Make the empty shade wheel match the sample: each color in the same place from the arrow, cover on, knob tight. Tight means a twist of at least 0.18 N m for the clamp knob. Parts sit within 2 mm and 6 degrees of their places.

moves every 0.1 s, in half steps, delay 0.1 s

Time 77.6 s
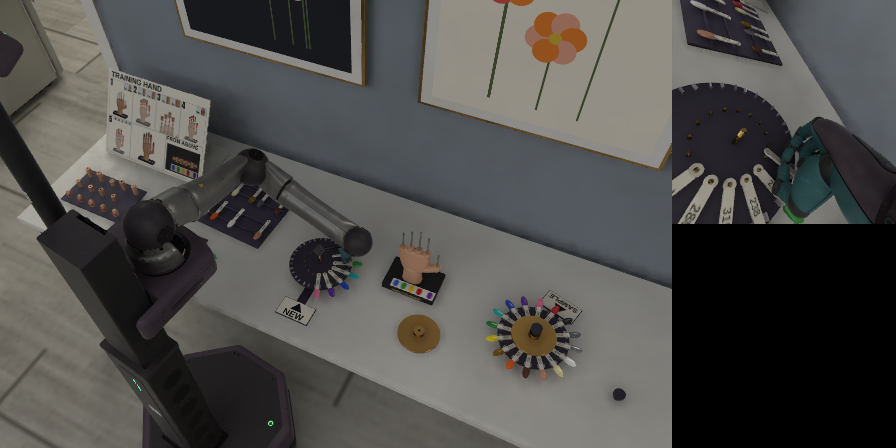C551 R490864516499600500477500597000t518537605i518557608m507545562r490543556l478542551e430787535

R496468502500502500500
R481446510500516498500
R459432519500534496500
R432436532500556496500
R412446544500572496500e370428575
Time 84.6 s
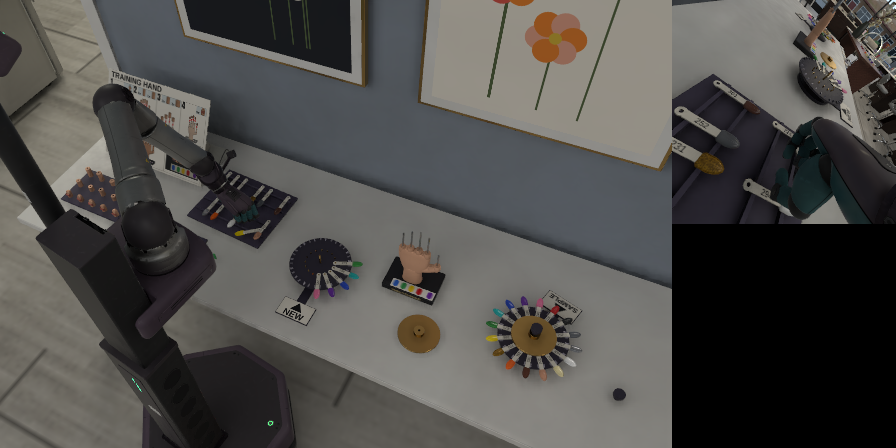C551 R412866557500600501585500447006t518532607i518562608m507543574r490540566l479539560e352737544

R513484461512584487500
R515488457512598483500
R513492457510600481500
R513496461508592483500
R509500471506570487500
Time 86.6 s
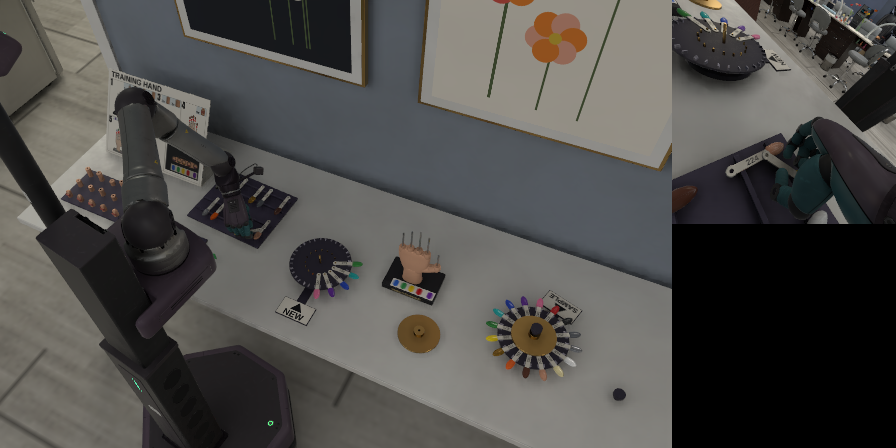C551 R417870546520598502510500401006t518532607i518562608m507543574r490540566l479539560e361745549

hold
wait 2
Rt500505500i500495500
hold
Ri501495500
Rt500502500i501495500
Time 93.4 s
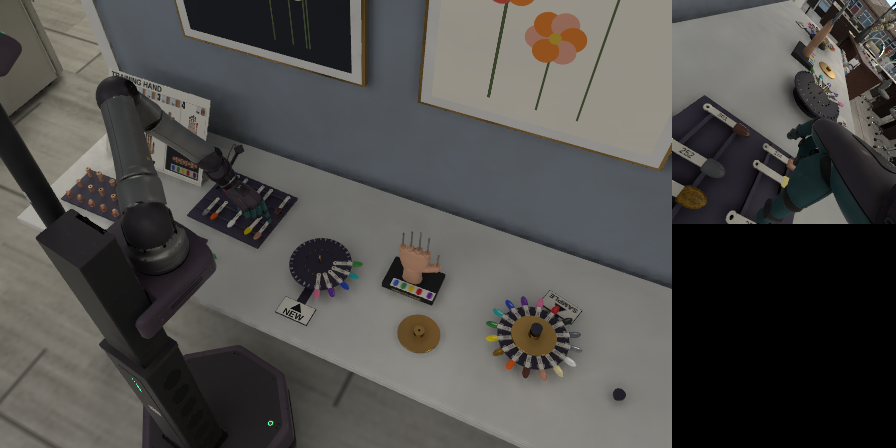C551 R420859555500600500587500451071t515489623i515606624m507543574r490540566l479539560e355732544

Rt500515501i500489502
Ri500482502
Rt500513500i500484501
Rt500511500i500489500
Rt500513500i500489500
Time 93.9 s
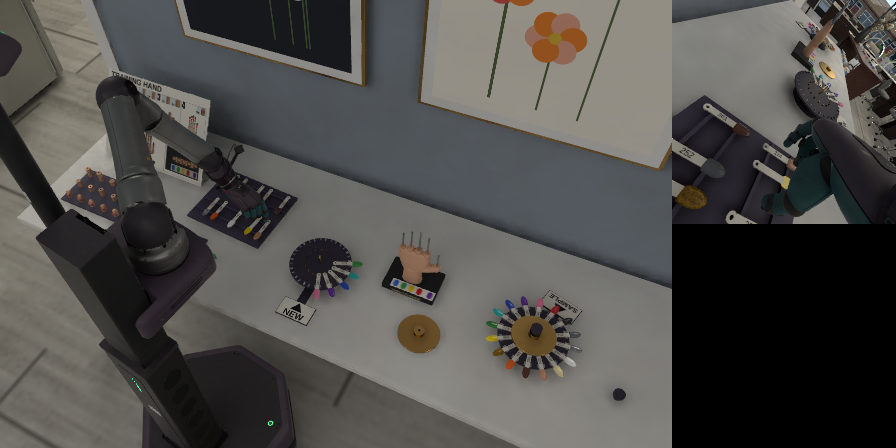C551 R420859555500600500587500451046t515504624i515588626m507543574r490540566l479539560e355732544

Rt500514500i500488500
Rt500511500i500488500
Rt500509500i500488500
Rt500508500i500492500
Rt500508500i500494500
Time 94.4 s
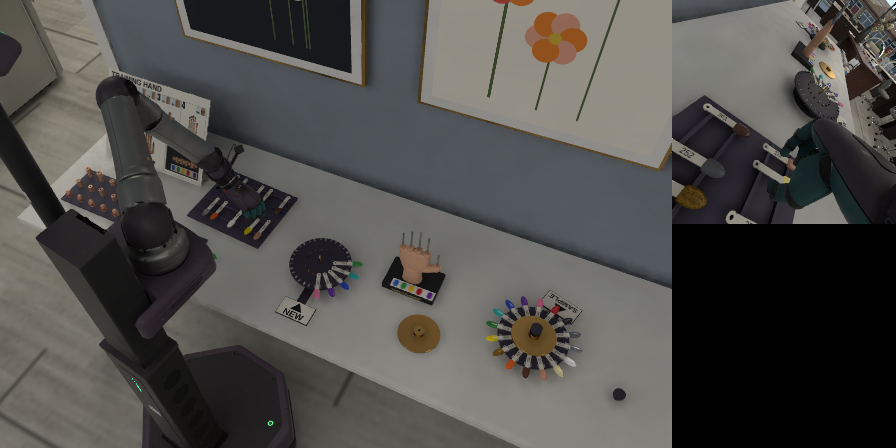C551 R420859555500600500587500451020t515522625i515570626m507543574r490540566l479539560e355732544

Rt500501499i500495499
Rt500505499i501490498m500500497r500500498l500501498
Rt500501500i500498500m499500500r499500500l500501500
Rt500505499i500497499m500500499r500500499l500500499
Rt500501501i499504501m500500502r500500501l500499501
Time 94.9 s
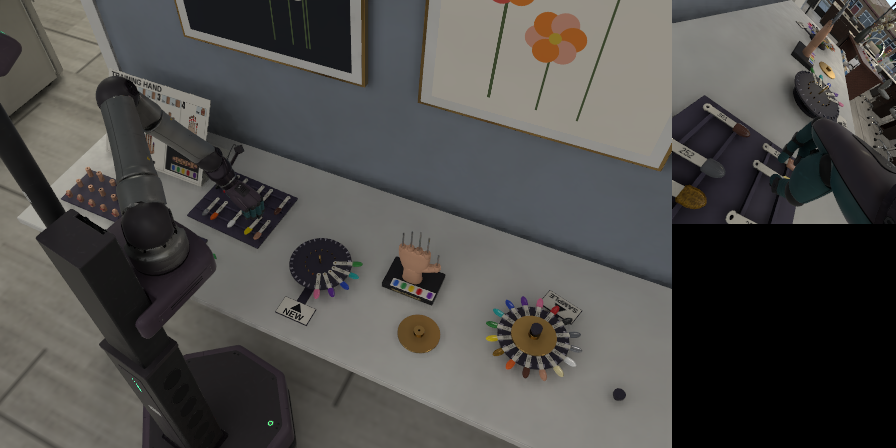C551 R420859555500600500587500451009t515528624i516562625m506543573r490540565l479540559e355732544

Rm500500501
R500504498
R500512496
R500522496
R500530496
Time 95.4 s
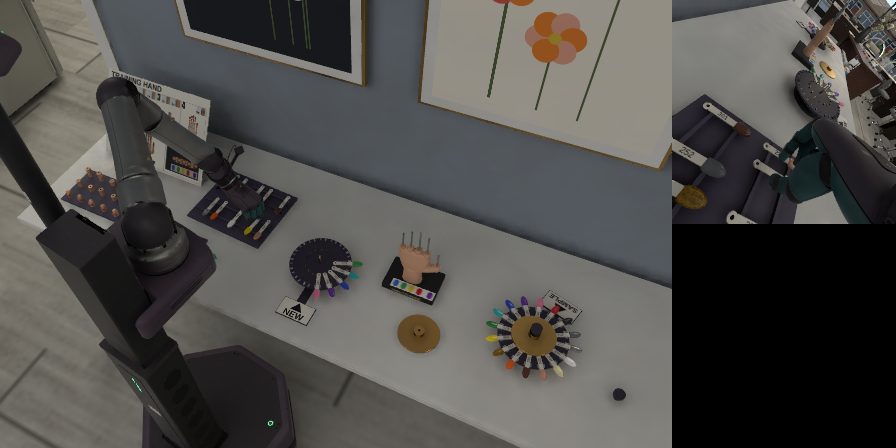C551 R420860555500600500587500451010t515529625i515564626m506543574r490540566l478539560e355733544

R500534498
R500532498
R500526498
R500518498
R500512498
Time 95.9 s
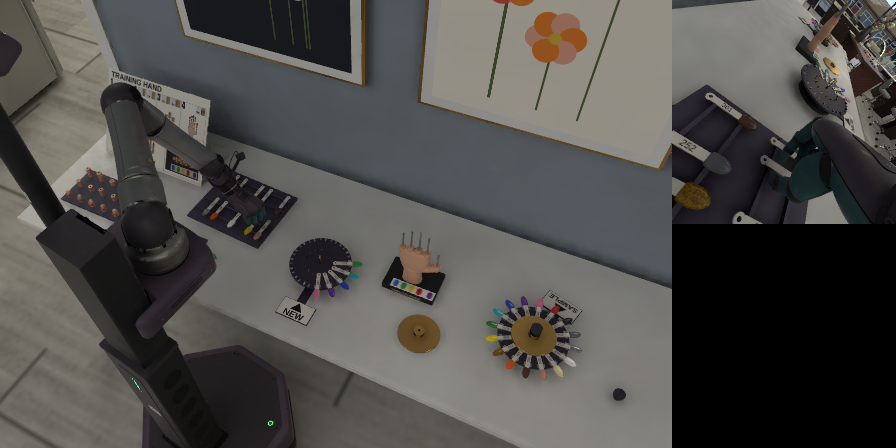C551 R420867555500600500587500451010t515529625i515564626m506543574r490540566l478539560e355738546

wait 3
Rt500500499
hold
Rt500506500i501495500
Rt500504500
Rt500504500i500494500
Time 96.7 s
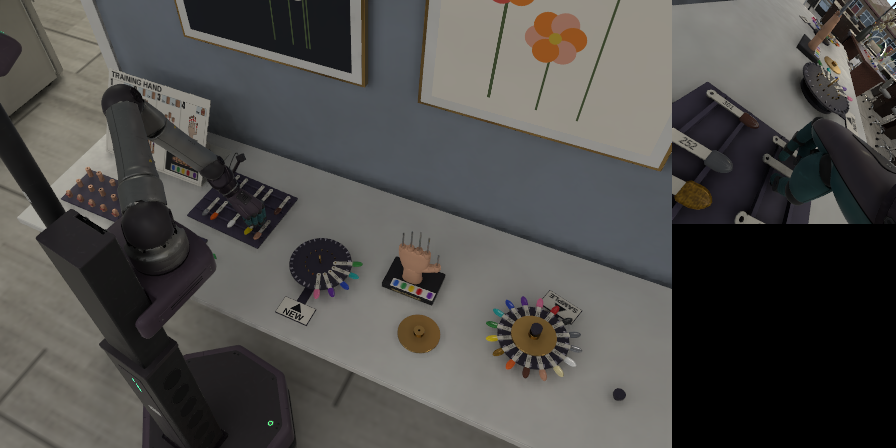C551 R420868555500600500587500451009t515530624i515564626m506543574r490540566l478539560e355740546

Rt500505500i500494500
R500498498i500494500
R500492498t500505500i501493500
R500486498t501503499i501494498m500500499
R500472498t501507497i502490496m500500497r500500497l501501498
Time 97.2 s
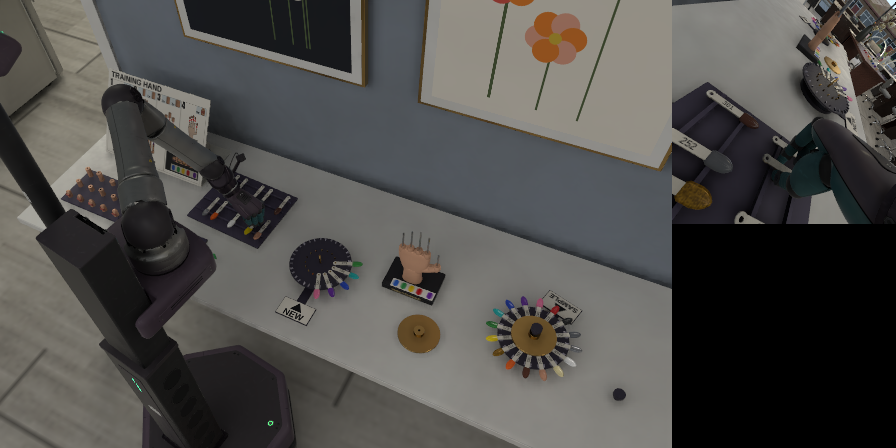C551 R420868555500600500587500451001t515535625i516558627m506543574r490540566l478539560e355740546

R502458498504502498500t501505498i501494497
R505446505519502490500i501497498m500500497r500500497l501500497
R510444515539500478500i500497499m500500497r500500497l500500498
R517456524561500465500m500500497r500501498l500500498
R522472535578500455500
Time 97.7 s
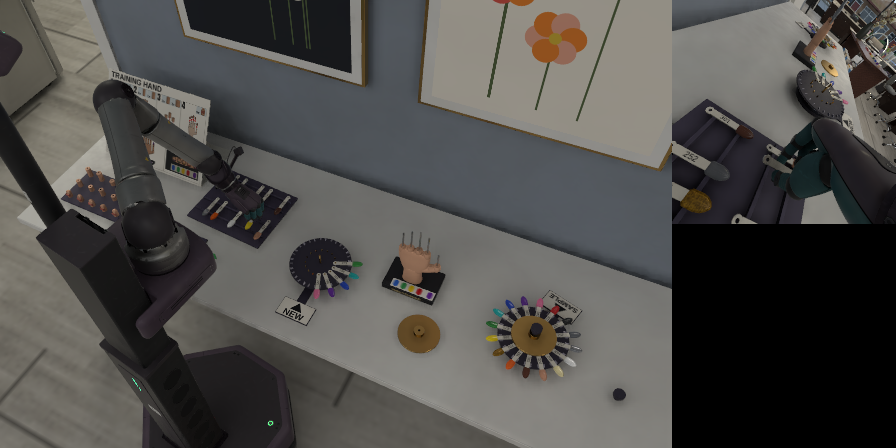C551 R421860556505600509587500450001t515534625i516556625m506544570r490540562l479539556e350734543

R524490539584500452500i501495498r500501499l500501499
R524500539582500455500t501506498i501494498m500500498r500501499l500501499
R517516530560498467500t501508498i501493498r500501498l500501498e393700403
R510528517537498480500i501493498m500500497r500501498e442648429
R504526502t500506498i501493498r499501497l500501498e473586457
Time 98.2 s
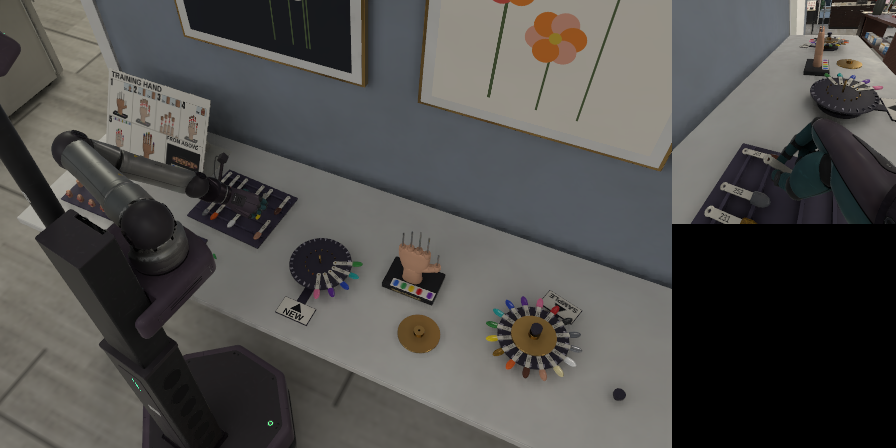C551 R426857566532576556587500450000t515537624i516554625m506544567r490542560l478540554e319765526

R499516494504500498500t500504498m500501497l500501498e488536478
R495498487493500505500t500501501i500500501m500500509r500498508l501498506
R492486483485500510500i500500501
R490478479476500513500i500499501
R489478477472500515500t500504500l500500502
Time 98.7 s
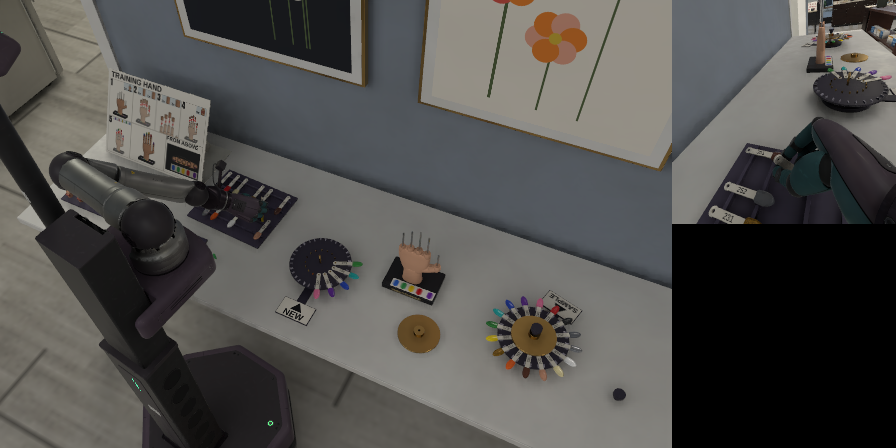C551 R426859565533574559587500451000t515539624i517552625m506543572r490540564l479539558e316772523

R487478474470500517500t500504499i501495499m500500499r500500499
R485482472468500518500t501509497i502490497m500500497r500500497l500500498
R485486470465500520500t501510496i502489496
R486492468465500520500t501510497m500500497r500500497l501500497
R485498470463500520500m500500497r500500497l501501497
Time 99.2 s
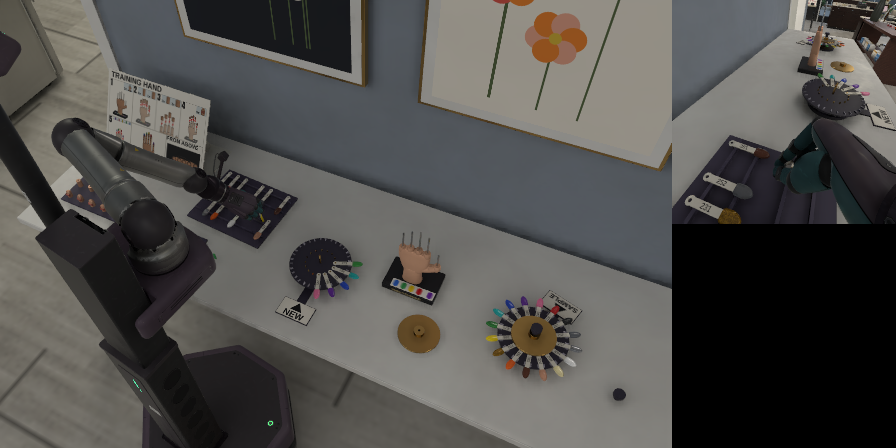C551 R423856560525587543587500450000t515540624i517551625m506544572r490540564l479539558e325751531

R485504470463500522500m500500497r500500497
R485508474463500522500m500500497r500500497l500500498
R487514474463500522500m500500497r500500497l500500498
R490520479463500522500m500500497l500500498
R492526483463500520500m500500497r500501498l500501498
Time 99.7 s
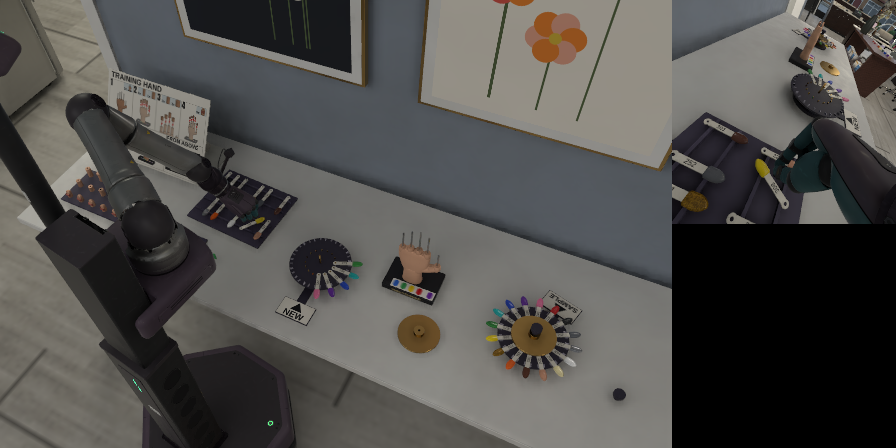C551 R419857553509598517587500450000t515541625i517551625m506544567r490540559l479540554e337738537

R493528487474500515500m500500497r500501498
R493532487m500501498l500501499
R497530490m500501498r499501499l500501499
R499530494
R500524498r499501499l500501499
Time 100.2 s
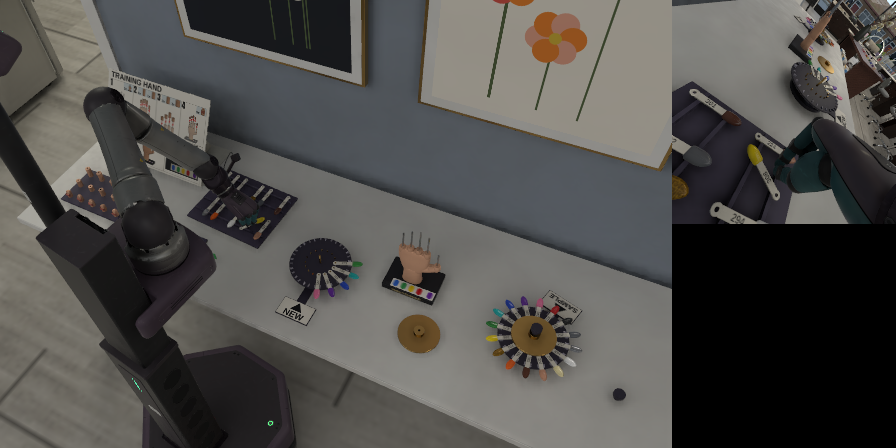C551 R417863550500600500587500450000t515541625i517551625m506545563r490541557l478541552e346739542

R502520500r500502499
R502516500
R502518500
hold
hold
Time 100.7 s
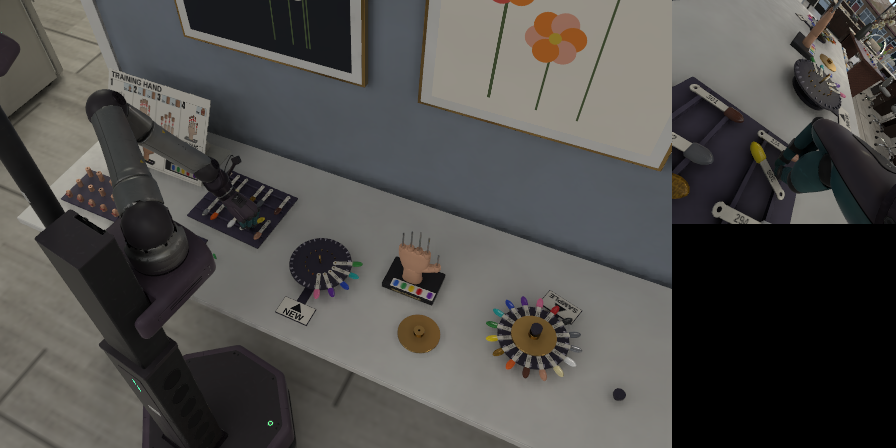C551 R417866550499600500587501450000t513542624i517551626m506545563r490543556l478542551e346741543

hold
Rt503506498i501492497m500500501r500500501l500500501
Rt502498499i499500499m500499505r500499502
Rt502490500i498510500m500498508r500499505l501498505
Rt502487501i498512500m500500506r500498505l501497507
Rt502486502m500500504r500499504
Rt503485503m500500502l500499504
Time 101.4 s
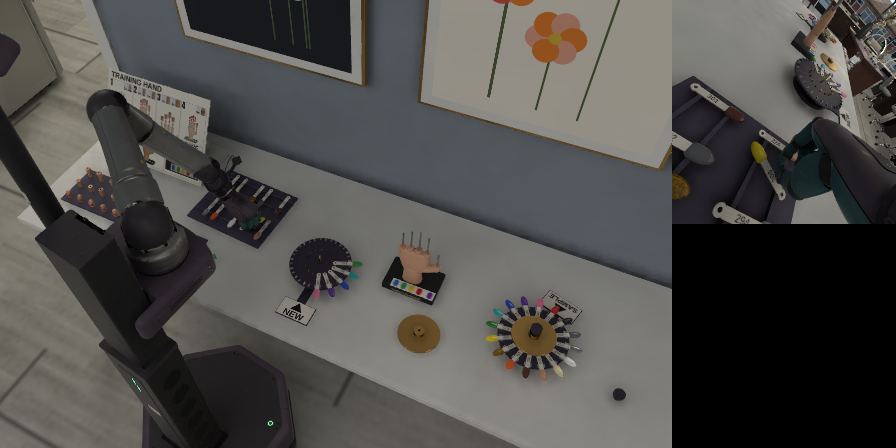C551 R417866550499600500587501450000t513540622i516559625m506543570r490542560l479540555e347741543

Rt503484504m500500502r500500502
Rt504483504i500501500m500500502r500500502
R498512500t504481504m500500502r500500502
R498510502t504480504r500500502
R496498504t504479504
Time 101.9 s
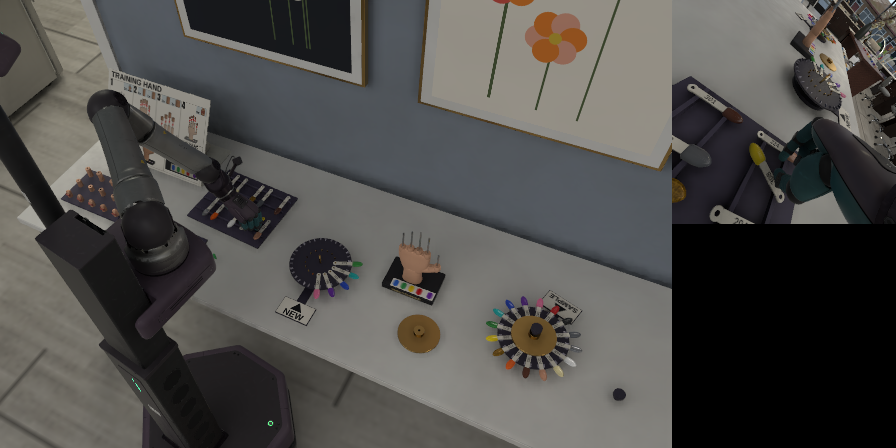C551 R418866550499600500587501450003t514536622i515564626m507544573r490541564l478539559e347741543

R496484504t504479505r500499501
R496462502t503481504r500499501
R500436498t500497501
R502432498t497511499
R500454496t497514498
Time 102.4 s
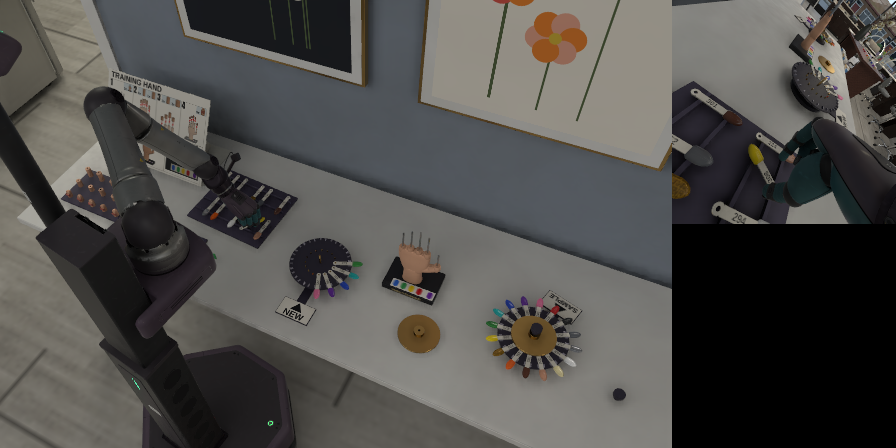C551 R417861550500600500587500450025t518514627i515564626m507544574r490540566l478539559e346737541

hold
R500494498t499505499
hold
hold
Rt500499500i500502500
Rt500491501i499512502
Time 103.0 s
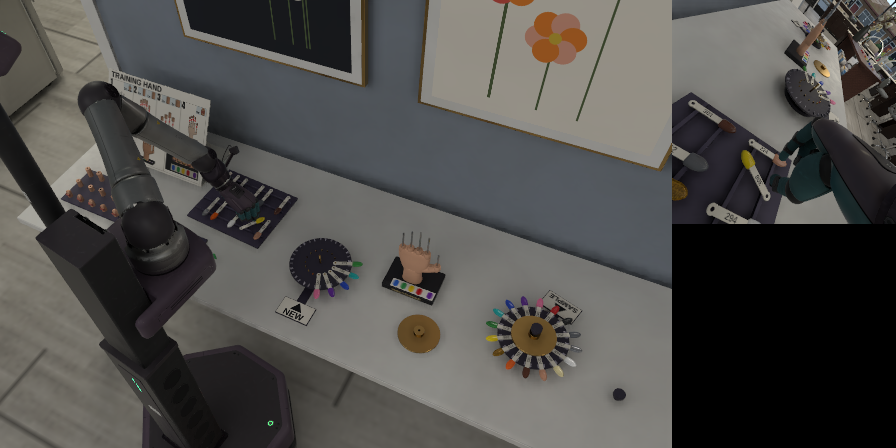C551 R417855550500600500587500450011t515528625i515564626m507544574r490540566l478539559e345732539

Rt500476502i499527502
Rt500466499i500535498
Rt500469497i501528496
hold
hold
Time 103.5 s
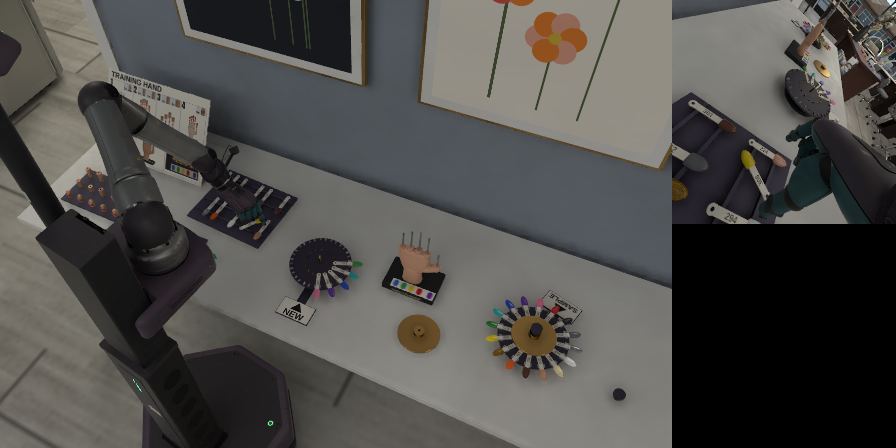C551 R417855550500600500587500450066t515492624i515603624m506544574r490540566l478539559e345732539

hold
hold
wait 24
R500498498500488500500t500516501i500488501
R500500498500472500500t500517500
R498500500500444500500t500514497i500488499
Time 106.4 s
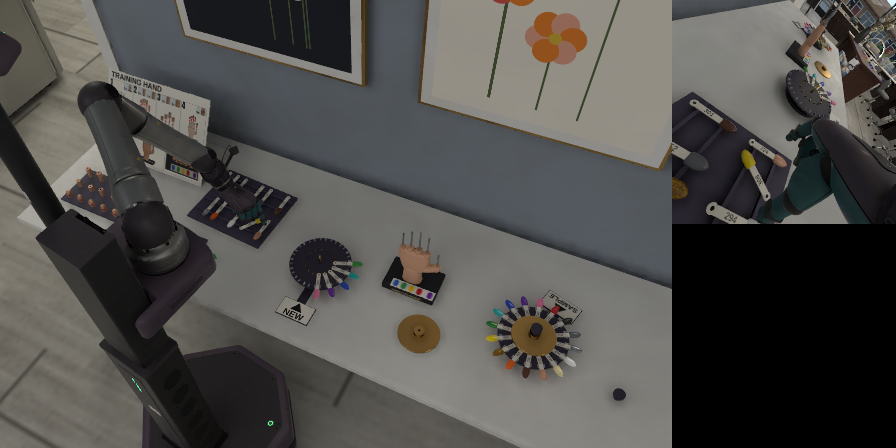C551 R417855550500600500588500453059t515497624i515597626m506544574r490540566l478539559e345732539

R498500500500422500500t500509492i500489489
R498500502500398500500t501511484i501487482
R498502504502384500500t501510486i501490485
R496504504502376500500t501511491i501491493
R496504504502374500500t501510497i501490499e460576499
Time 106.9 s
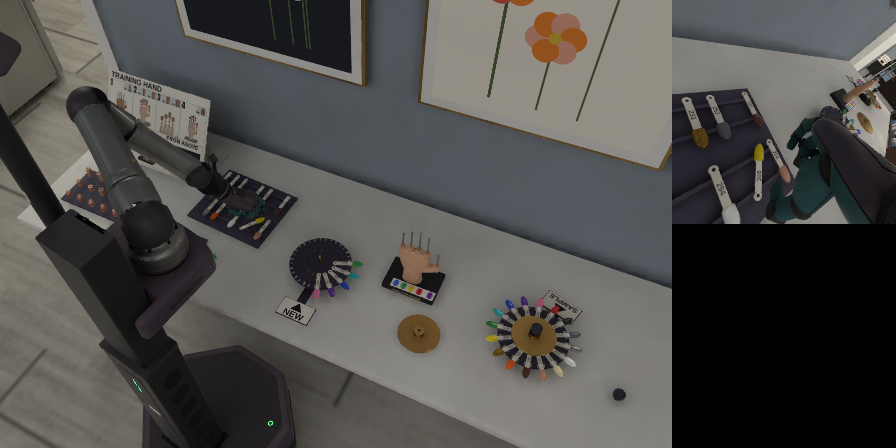C551 R417856551500600500599500515030t516516608i516577608m506544574r490540566l478539559e339733536

R494506501502372500500t501512499i501488500
R494506501502372500500e489620521
R494510501502372502500i501494500e516632532
R496512502502372502500t500503500e542632539
R498516502500372502500t500497500i501498499e560634537
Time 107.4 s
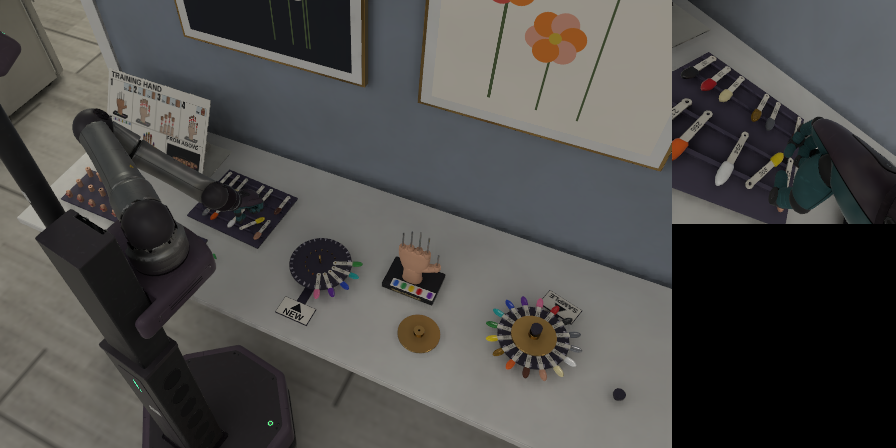C551 R416857553500600500548500587009t517529607i518564608m506544574r490540566l478539559e334752539

R498518502502374502500t500498499i501495498m500500499r500500498l501500499e567628532
R498524502502380502500t500502500i499499500m500500501r499500500l501500500e570620522
R498532500502392502500t500502499i500499499m499500500r500500499e565606514
R500538498502420502500t500503500i499502501m500500501r500500501l500500501
R500538498502448502500t500501500i500499500e541546507
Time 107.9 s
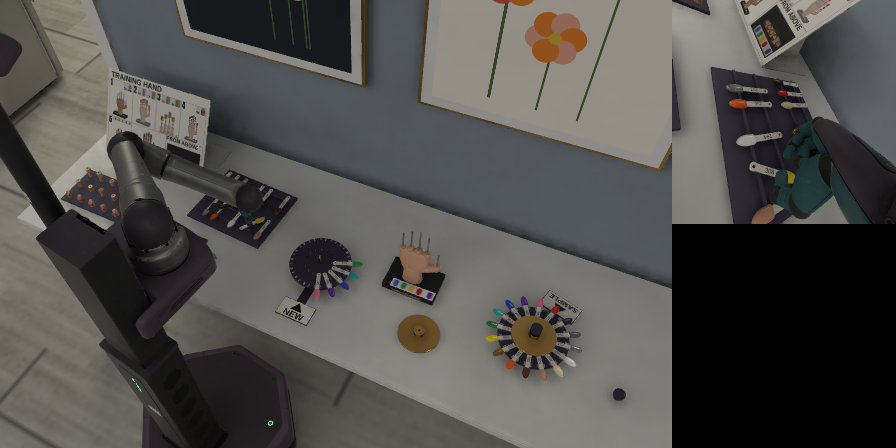C551 R415862554501600500466501594007t517530606i518561607m506544574r490540565l479539559e346778544

R500528498500474502500t500502501i499501501e528520505
R500514498500488502500t500501500i500501500
hold
hold
hold
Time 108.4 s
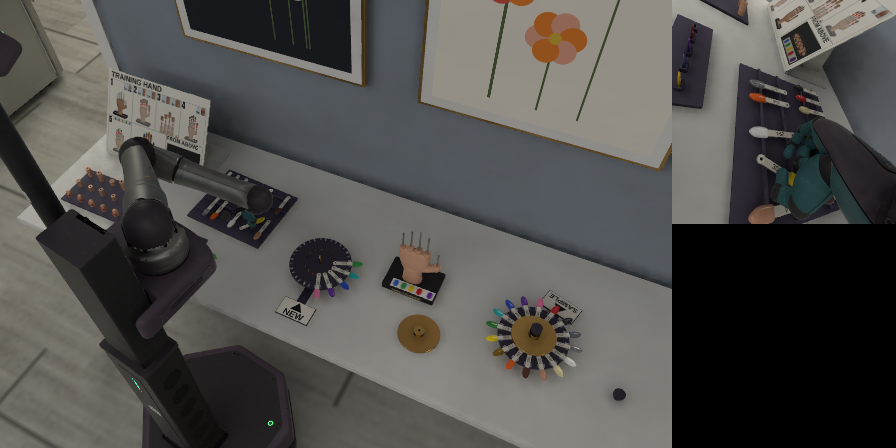C551 R414867554499600500450500587006t517532606i518562608m507544574r490540566l479539560e352784545

R502506496502500498500
R502512496
R502518496e508500503
R502518498e511496505
R502516498e515486510
R500512498e515482510
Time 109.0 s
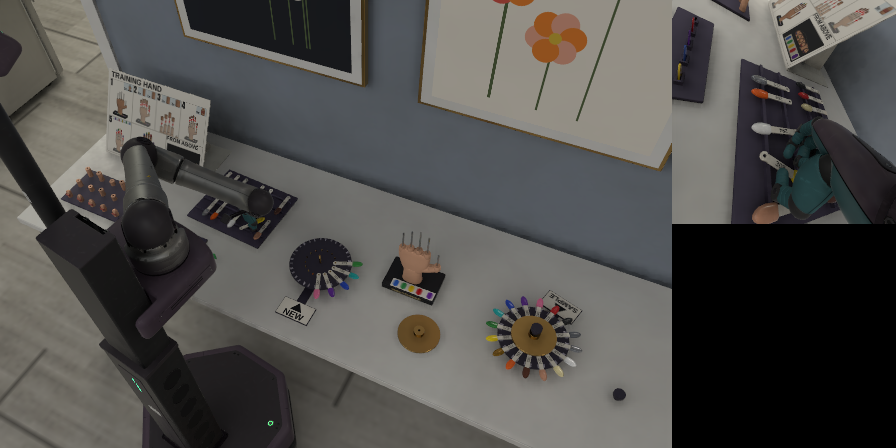C551 R415870553500600500450500587006t517532606i518562608m507544574r490540566l479539560e353784546

hold
hold
hold
hold
Rt500505500i500495500
hold
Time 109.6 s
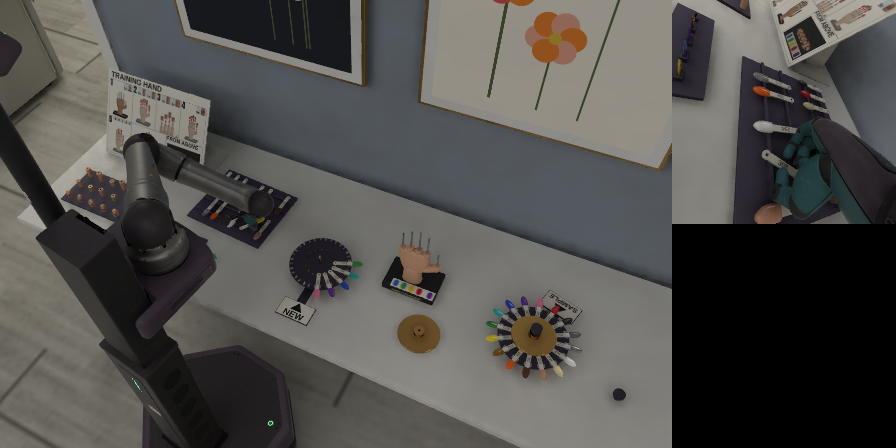C551 R415871553500600500450500587006t517532606i518562608m507544574r490540566l479539560e355782547

hold
Rt501500500i500495500
Rt500498499i500498499
Rt501501498i501496498m500500497r500500498l500501498
Rt501503498r500500497l501500497
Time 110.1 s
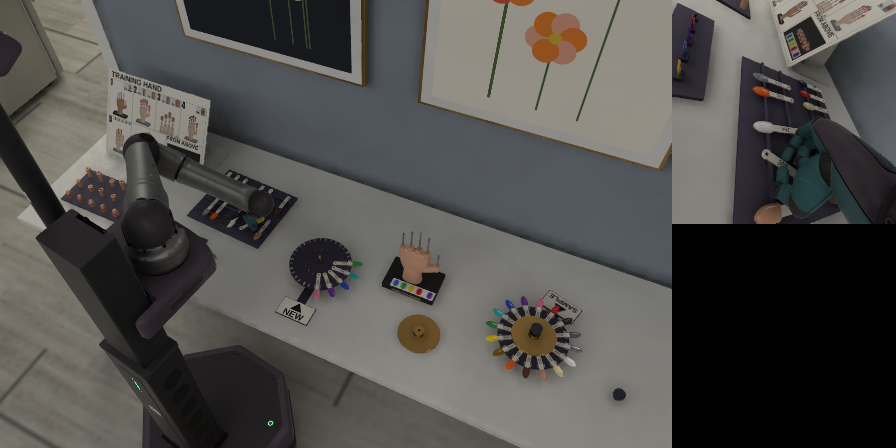C551 R415871553500600500450500587001t517534606i519557608m507544574r490540566l479539560e355782547

Rt501505498i501497498m500500497l501500497
R500494498i500496498m500500497r500500497l501501497
R500488498t500505498m500500497r500500497l501500497
R500478498m500500497l500500498
R500470498m500500497r500500497l500500498
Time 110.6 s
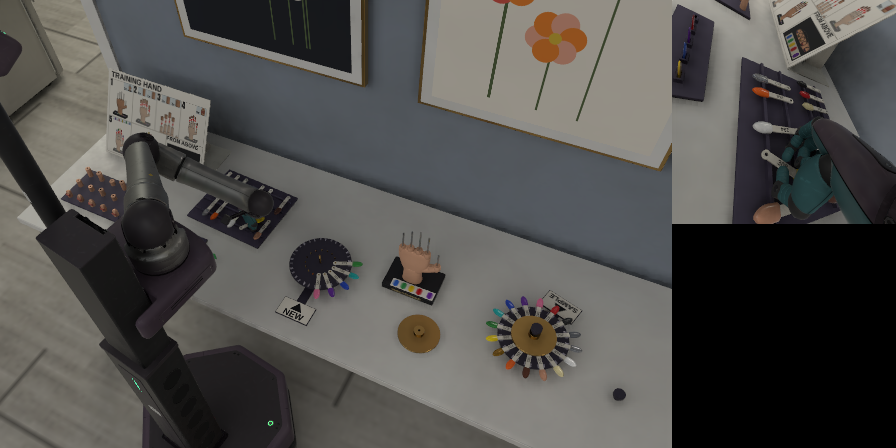C551 R415870553500600500450500587001t518535606i519556608m507544569r490540561l479540555e355781547

R500472498
Ri501496498m500500497r500501497l500501498
R500492496
Rm500500497l500501498
Rm500501498r500501499
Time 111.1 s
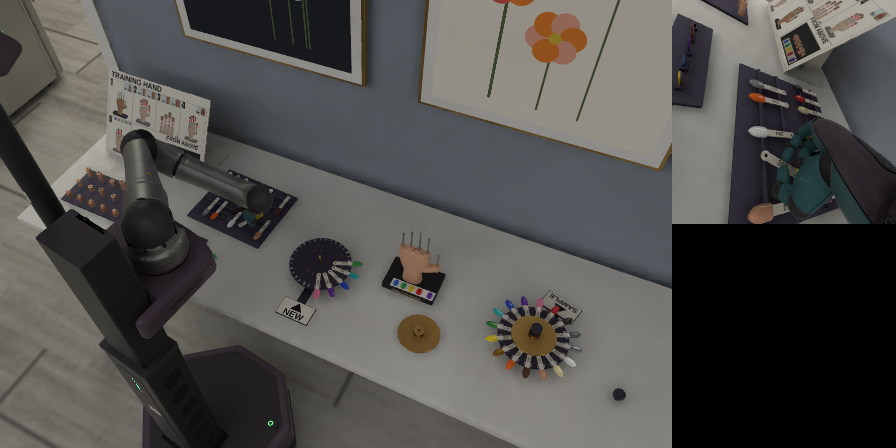C551 R415866553500600500450500587000t517535606i519557608m507544565r490541558l479540552e354779547

hold
R502496498
R507484495r499501499l500501500
R519470490
R547458475500504500500e535496512
R581454459500506500500e566510518
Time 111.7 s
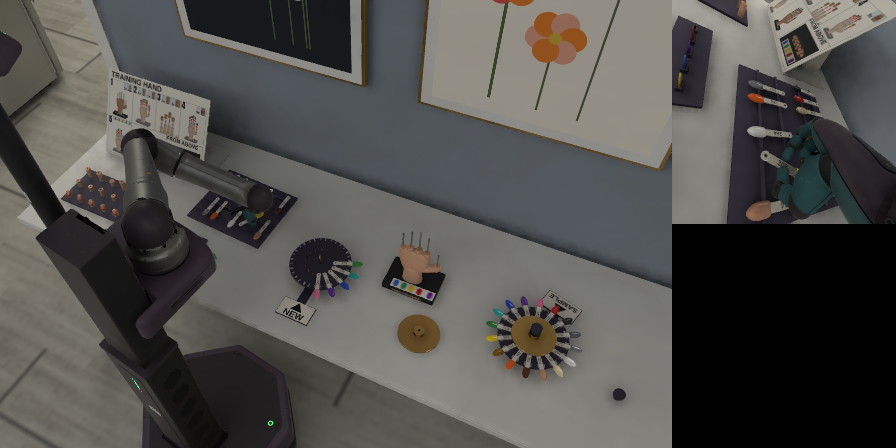C551 R416864553500600500450500587001t517535606i519557608m507545563r490542556l478542551e355778548

R616458441500510498500e610510523
R639464432500510498500e658476529
R652474425502512498500e687458522
R656480422502512498500e701448506
R659488420500512498500e687472486
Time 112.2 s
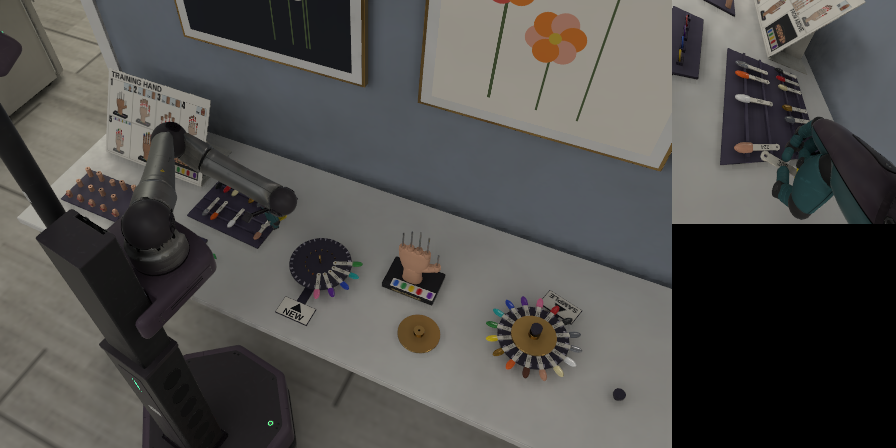C551 R438856542501600501456500590001t517535606i519557608m507545563r490542556l478542551e379775552

R659492420500512498500e675490468
R659500420500512496500e669488454
R654506422500512496500e658494442
R646512427500512496500e645504433
R629520435500510498500e617520433
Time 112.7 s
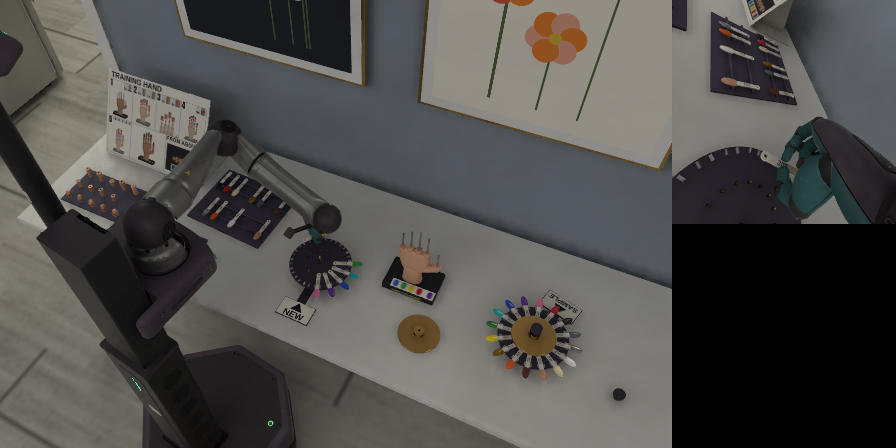C551 R471855526503600501464500593001t517535606i519557608m507545563r490542556l478542551e417771546

R592530451500508498500
R556536470
R524528487
hold
hold
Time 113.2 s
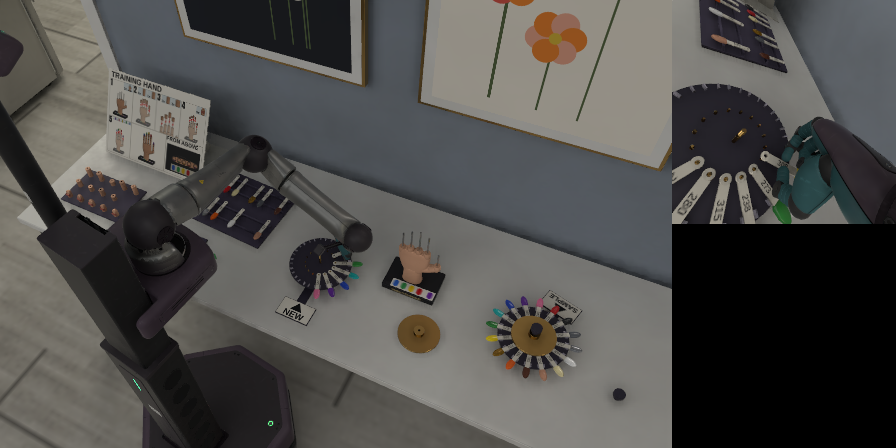C551 R490861516503600501468500595001t517535606i519557608m507545563r490542556l478542551e434775535

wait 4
R498500500
hold
hold
R500500500500504504500
R500502500497508510500
R500504498
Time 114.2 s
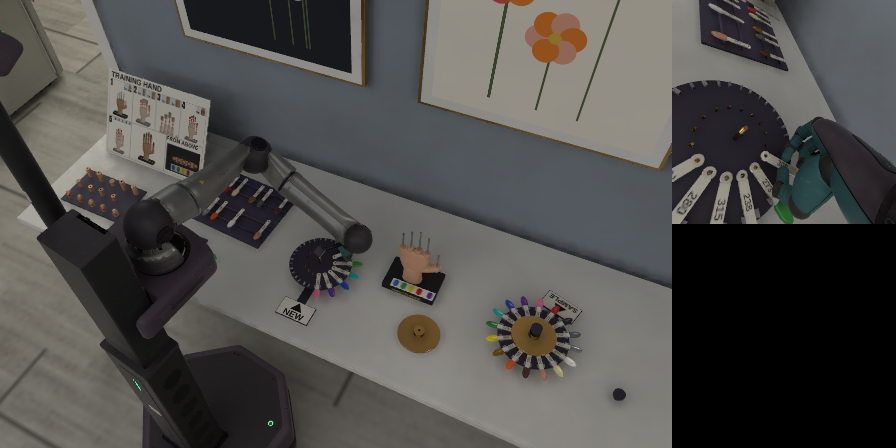C551 R490862516503600501469500595001t517535606i519557608m507545563r490542556l478542551e434776535

R500504498
R498506498500502504500
R498508498
R498510498500500504500
R500512498500500504500
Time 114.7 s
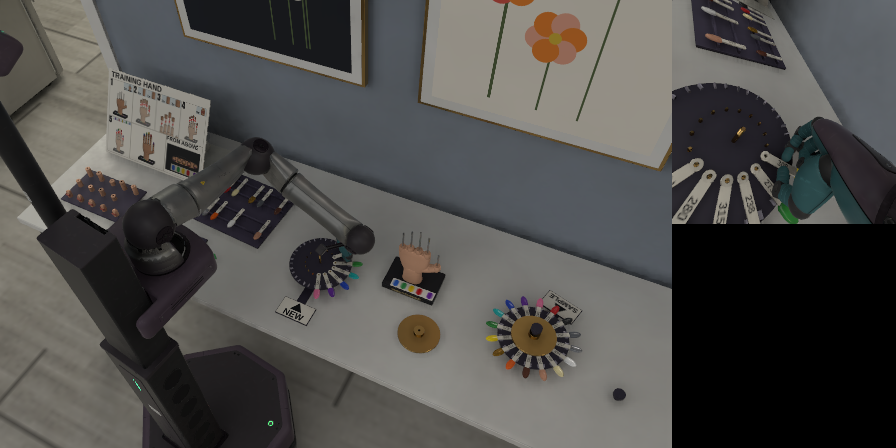C551 R490863516499600500472500596001t517535606i519557608m507545563r490542556l478542551e435776534

hold
hold
hold
R498500500t501503499i500497499r500501500
Rt500501500i500499500r500501500
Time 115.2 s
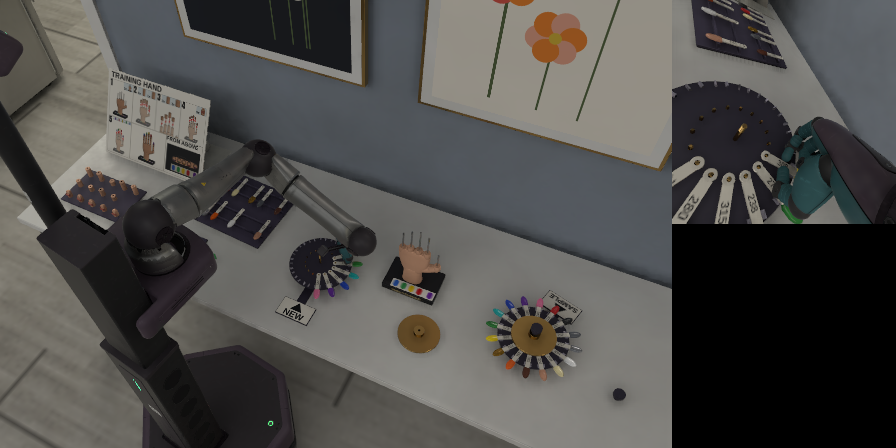C551 R490865516497600499472500596001t517535606i519557608m507545563r490542556l478542551e436777533

R498498500t500499500i500501500r500499500
Rt500496501i500504500r500499500
hold
Rt500499500i499504500m500499503r500499502l500499501
R500496498m500499505r500499504l500500502
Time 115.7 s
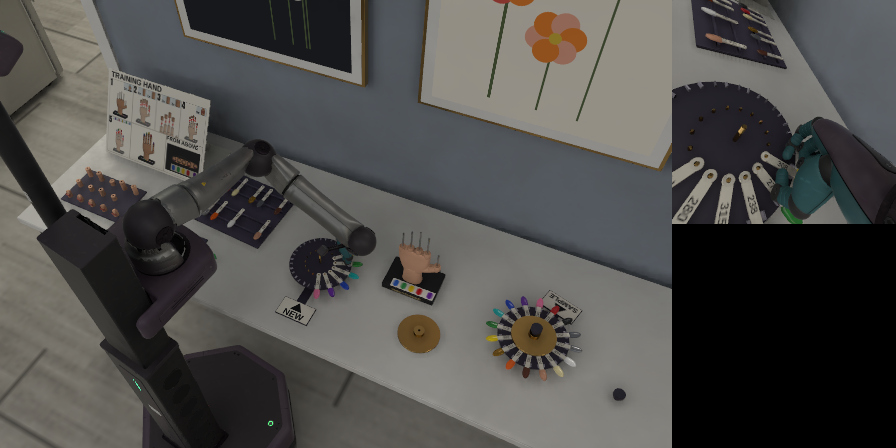C551 R490865517497600500472500596006t517531607i519560608m507545563r490542557l478542551e436777533

R498484500500502500500l500500503
R493470505500506500500m500500505r500500504l500500503
R475462523500522500500m500500504r500500503l501497503
R455464543500542500500m500500504r500500503l501498503e433456553
R432472564500562500500l500500502
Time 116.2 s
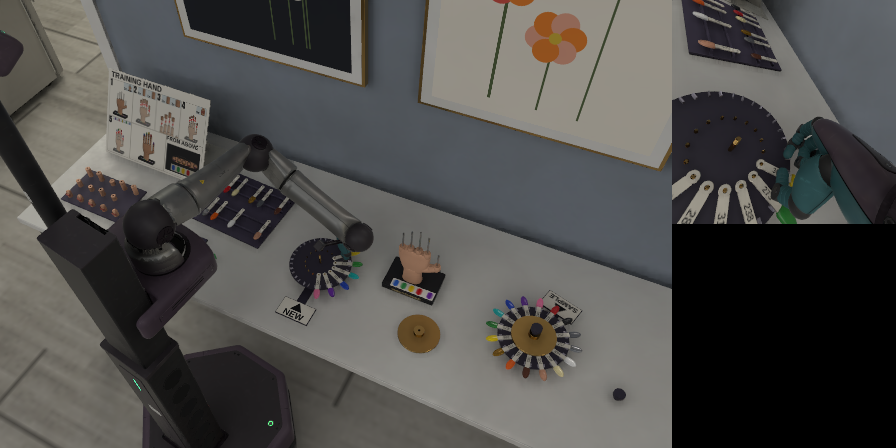C551 R488860518497600500479500598005t517532606i518562608m507544571r490541562l478540556e434774535

R418480577500574500500m499500502r500500502l500500502
R411486584498582498500m499500502r500500502
R408490584498584498500e348424557
R408492584498584498500m500500501r500500501l501500501e331426546
R408494584500584500500l501500501e329426530
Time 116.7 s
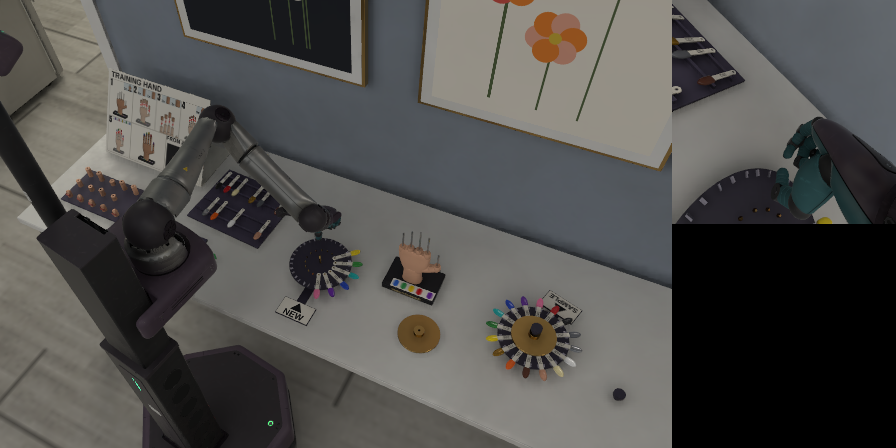C551 R472857535498600501532500595005t517532606i518562608m506543574r490541565l478539558e410760549

R408496584500584500500e333422512
R409498584498586498500e337422495
R409500584498586498500e351422482
R409500586498584498500e370430473
R409502586498584500500e397438470
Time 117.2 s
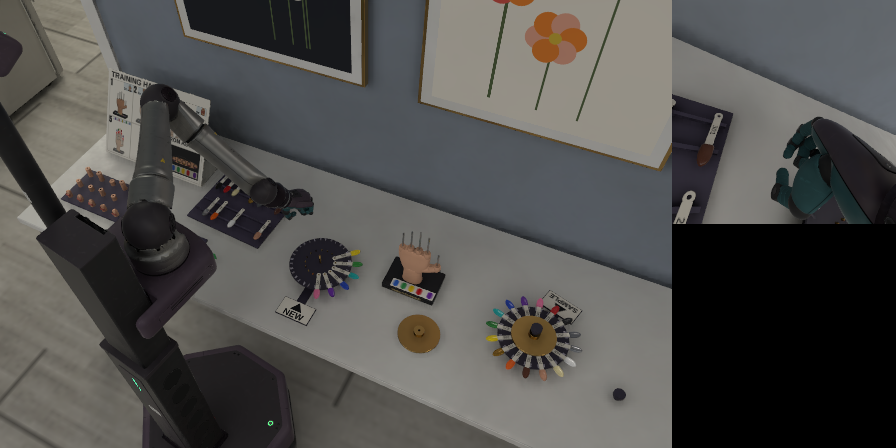C551 R453857553499600502581500558005t517532606i518562608m506543574r490541566l479539559e377745551

R409504588498584500500
R411506588498584498500
R411508590498584498500
R411512590498584500500
R411518588498584502500
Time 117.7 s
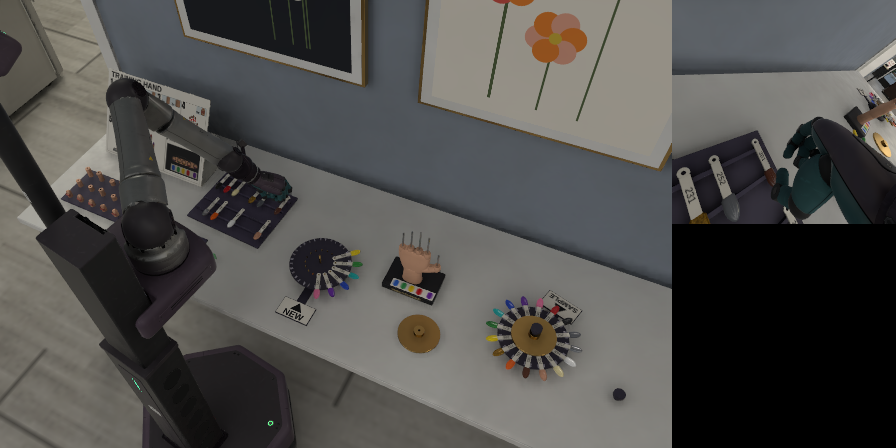C551 R435858572500600501600500501005t517532606i518562608m506543574r490541566l479539559e359736546

R416524581498578502500
R425530570498568502500
R448536548498548500500
R471538527498530500500
R489530511
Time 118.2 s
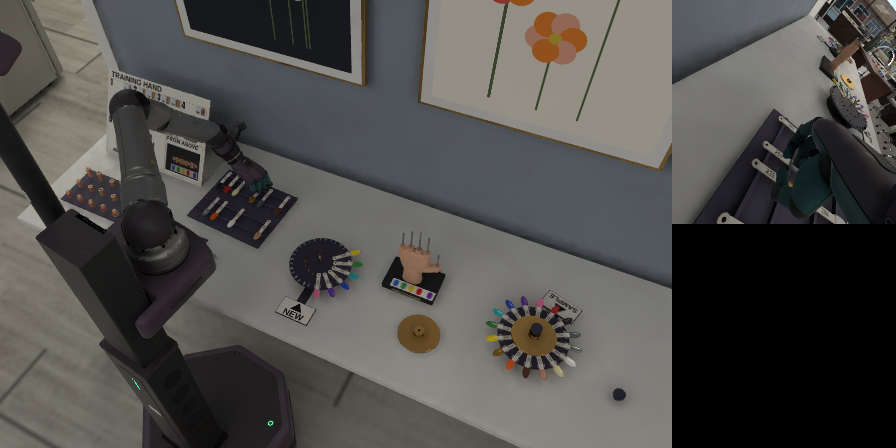C551 R419864587500600500589500454005t517532606i518562608m506543574r490541566l479539559e358746548

hold
hold
hold
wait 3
R502498496
hold
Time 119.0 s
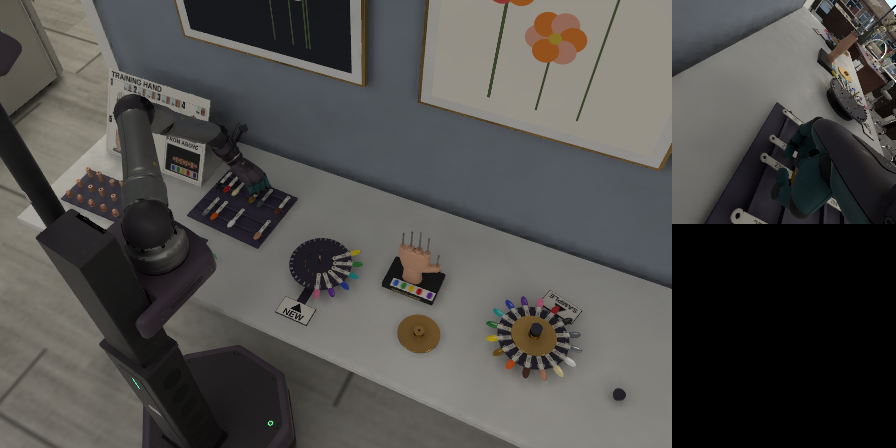C551 R419867588500600500587500451005t517532606i518562608m506543574r490541566l479539559e359751549

hold
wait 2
R501504494502502502500
R501510490
R501516490
R501518494
